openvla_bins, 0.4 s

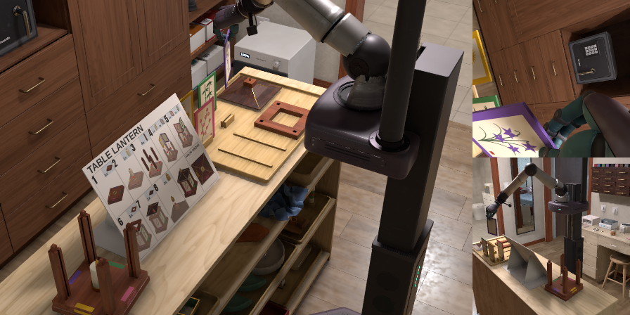R -28 -377 2118, 4 40 91, -100 -4 6, 0, tips 15 41 125, 24 55 125, 6 54 125, -10 42 57, -22 42 51. Base. Camera 2148, 0 -80 -60

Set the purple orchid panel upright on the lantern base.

113 123 80 129 83 92 0 128 128 128 128 128 128 128 128 128 128 129 127 128 128 128 128 128 128
